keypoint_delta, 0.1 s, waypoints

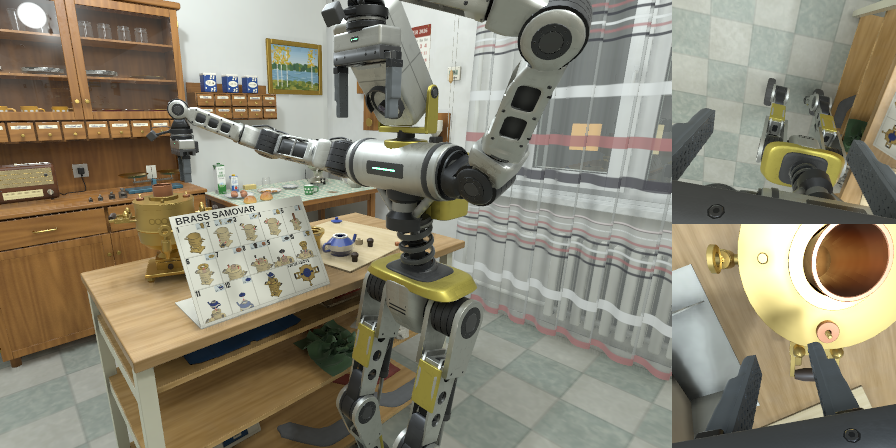R -480 194 1258, -1 100 0, -57 0 82, 40. L 49 -4 689, 0 100 0, -62 0 78, 110. Base. Camera 524, 0 27 96, 100 1 0

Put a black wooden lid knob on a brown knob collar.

R521504447516501515487501486 L500500499 B500500500
